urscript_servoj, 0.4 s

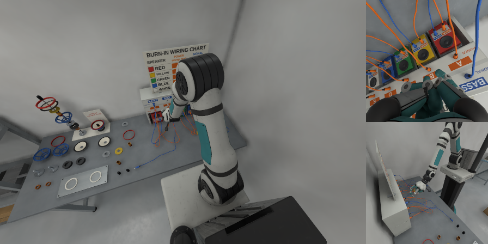R joints -9 28 128 17 -20 -14, 627 66 202, 69 1 -73, 72 9 69, 49, tips 0 40 57, -14 9 69, 17 23 146, -17 23 146, 11 0 73. Torso joints 780. Base. Camera 12 162 918, 57 -20 -80, -33 -94 0
servoj([-0.1580, 0.4908, 2.2372, 0.2900, -0.3533, -0.2435])
rq_move(176)
set_thumb([0.000, 0.040, 0.057])
set_index([-0.014, 0.009, 0.069])
set_middle([0.017, 0.023, 0.146])
set_ring([-0.017, 0.023, 0.146])
set_little([0.011, 0.000, 0.073])
set_torso([0.780])
set_base([0.000, 0.000, 0.0000])

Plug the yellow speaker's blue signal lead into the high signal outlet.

servoj([-0.2630, 0.5156, 2.3397, -0.0615, -0.4166, -0.1338])
rq_move(179)
set_thumb([0.000, 0.038, 0.080])
set_index([0.006, -0.002, 0.024])
set_middle([0.016, 0.023, 0.146])
set_little([-0.005, 0.005, 0.020])
set_base([0.000, 0.000, -0.0001])
